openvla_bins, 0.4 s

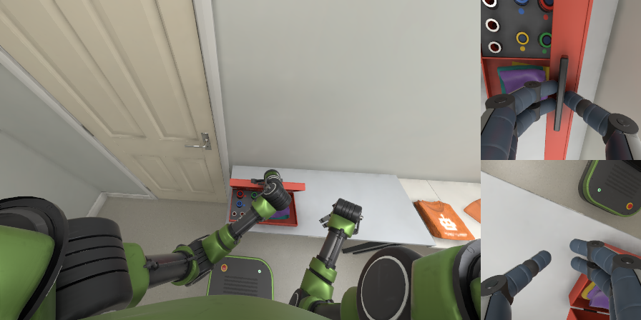R 421 295 774, -10 59 80, -91 27 -31, 21, tips 0 -20 145, 12 19 147, -12 18 147. L 132 117 772, 3 29 96, 6 -96 28, 5, tips 0 11 143, 12 -11 145, -12 -12 145. Base. Camera 926, 0 -59 -81

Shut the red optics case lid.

128 128 128 128 128 128 43 128 128 128 128 128 128 128 128 128 126 145 124 151 129 127 9 128 128 128 128 128 128 128 128 128 128 128 128
